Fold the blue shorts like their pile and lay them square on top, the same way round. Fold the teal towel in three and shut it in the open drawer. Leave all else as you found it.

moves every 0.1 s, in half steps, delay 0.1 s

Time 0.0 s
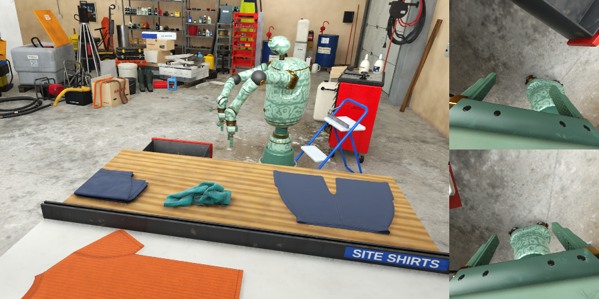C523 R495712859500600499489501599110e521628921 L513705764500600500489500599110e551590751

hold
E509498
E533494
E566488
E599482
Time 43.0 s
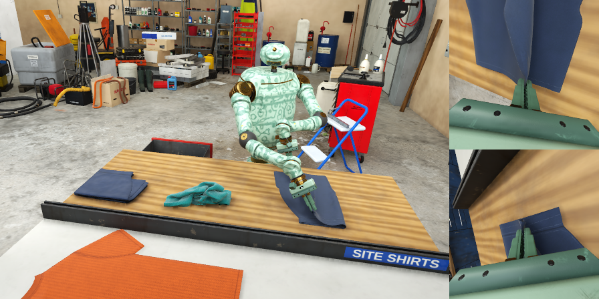C523 R605697562547575455420558513004e533648641 L596693667532595495407532516004e640640710

R482522504499500496500 L465540507497494495500
R484524503499500496500 L467542509497494495500
R487522505499500496500 L469540506499496496500
R489518504 L475532505499496496500
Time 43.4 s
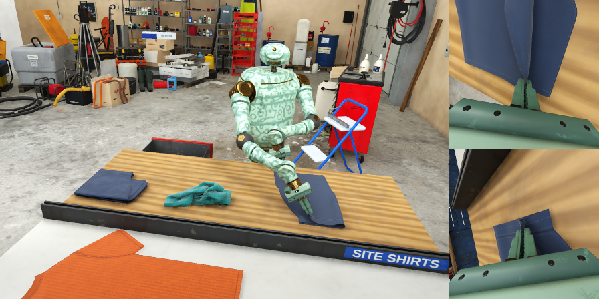C523 R602702562549574454421560512004e529651643 L589702668536593495408536511004e630645711

R493512504500500498500 L482522504
L490510502
L496504503
hold
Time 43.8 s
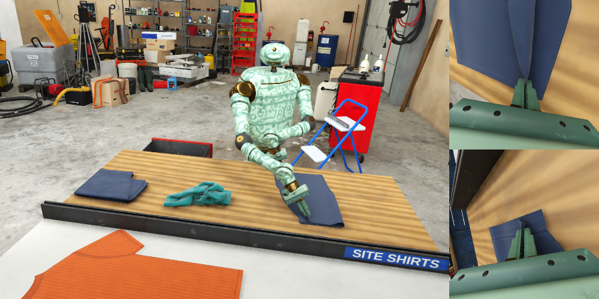C523 R601705563550573454422561512004e528652644 L585706669537593496408537510004e625647712

R498498500
hold
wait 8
R498498500500500500510 L496498503500500500510
R494496501500500500519 L494500501500500500521
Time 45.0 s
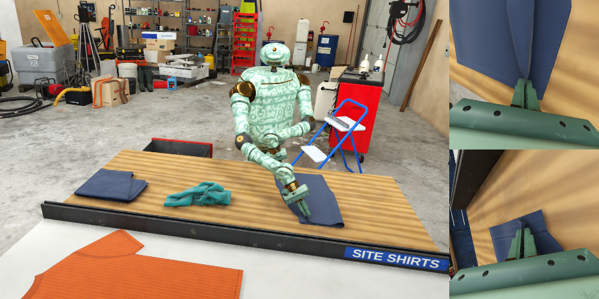C523 R600705563550573454422561512004e528652644 L585706669537593495408537510004e625647712

R492494502 L492500502
R493494504500500498511 L490500502500500500512
R495494503 L490498502
R494496501500500500500 L492498502
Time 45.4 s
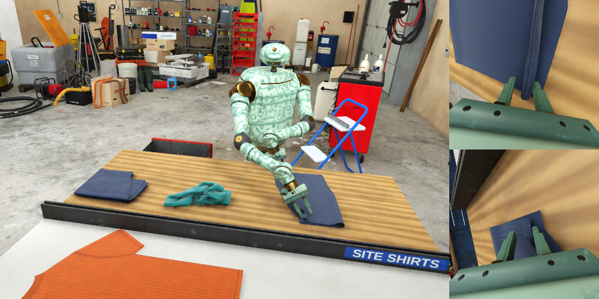C523 R599704563550573454422562512034e526653644 L584706669537593496408537510037e623647712

R496496501
L500500502
hold
hold
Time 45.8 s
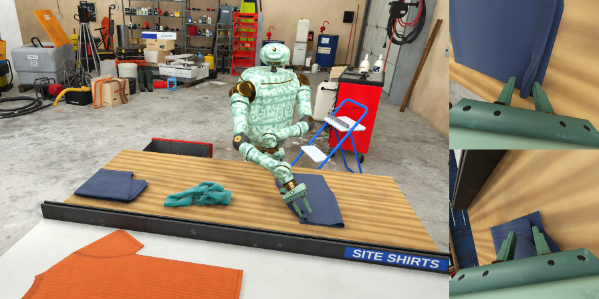C523 R598703563550573454422562512034e525653644 L583706669537593496408537510037e623647712

R492498502 L496502501502500508500
R484496503500500502500 L490502502503500516500
R473494506501500504500 L482504504503498524500
R467488507501500506500 L475504505502500530500
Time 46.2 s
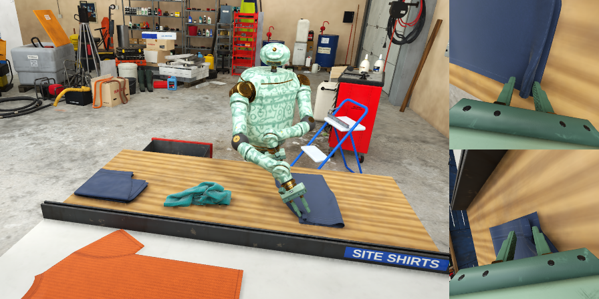C523 R596703563550574454422561513034e523653644 L582706669530595497405530511037e624648712

R459484508502500512500 L463502508503500534500
R453478510503500516500 L453498508503500534500
R453472511504500520500 L460494506502496530500
R454464515506498519500 L475484505501492526500
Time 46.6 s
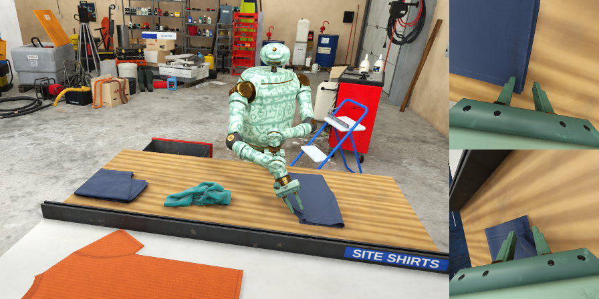C523 R587699565543579455416553514034e516652644 L573707671507600499401507511037e627651715

R460454524506498521500 L493460504500486520500
R462448534508498521500 L505440503501482516500
R464448542508496521500 L515436503500480510500
R464454544509494516500 L519444504501482504500e529482494
